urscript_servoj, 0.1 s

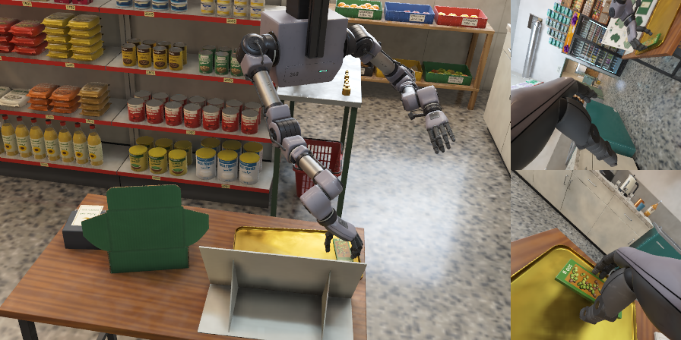R joints 50 -3 39 33 -74 -71, 656 -139 26, 0 0 -100, 38 93 0, 67, tips 15 6 125, 24 87 126, 5 88 126, -14 88 122, -34 77 109. L joints -19 54 133 26 -35 -5, 480 345 223, 61 14 -78, -65 66 -38, 96, tips 15 12 123, 26 -105 124, 5 -106 125, -16 -106 122, -40 -102 103. Torso joints 451. Base. Camera 1805 -947 1137, -79 34 -52, 37 93 4
servoj([0.8708, -0.0544, 0.6727, 0.5708, -1.2962, -1.2342]) # right
rq_move(78) # right
set_thumb([0.015, 0.006, 0.125]) # right
set_index([0.024, 0.087, 0.126]) # right
set_middle([0.005, 0.088, 0.126]) # right
set_ring([-0.014, 0.088, 0.122]) # right
set_little([-0.034, 0.077, 0.109]) # right
servoj([-0.3231, 0.9387, 2.3184, 0.4473, -0.6142, -0.0883]) # left
rq_move(0) # left
set_thumb([0.015, 0.012, 0.123]) # left
set_index([0.026, -0.105, 0.124]) # left
set_middle([0.005, -0.106, 0.125]) # left
set_ring([-0.016, -0.106, 0.122]) # left
set_little([-0.040, -0.102, 0.103]) # left
set_torso([0.451])
set_base([0.000, 0.000, 0.0000])

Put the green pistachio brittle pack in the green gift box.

servoj([0.8926, -0.0554, 0.6046, 0.5777, -1.2551, -1.2589]) # right
rq_move(118) # right
set_thumb([0.015, 0.016, 0.125]) # right
set_index([0.024, 0.084, 0.126]) # right
set_middle([0.005, 0.083, 0.126]) # right
set_ring([-0.013, 0.077, 0.122]) # right
set_little([-0.033, 0.074, 0.109]) # right
set_base([0.000, 0.000, -0.0002])
